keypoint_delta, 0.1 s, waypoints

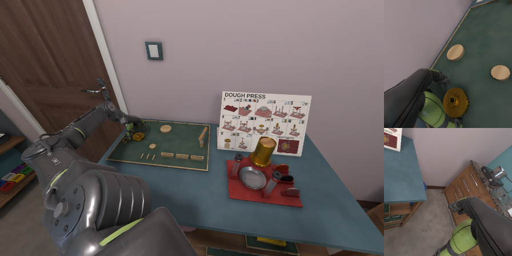R 498 322 -61, 0 100 0, 78 0 63, 96, tips 15 -12 123, 21 106 124, 4 106 125, -13 107 122, -28 104 102. L -307 532 630, -1 100 0, -62 -1 -78, 78, tips 15 0 125, 24 -93 125, 6 -93 125, -10 -40 66, -22 -39 59. Base. Head 51 38. Camera 574, 0 62 79, 100 0 0

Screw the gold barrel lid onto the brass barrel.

R500500500500500500499500500 L500520501507499510491499490t500494500i500507500m500507500r500500500l500500499 B500500500 E498500
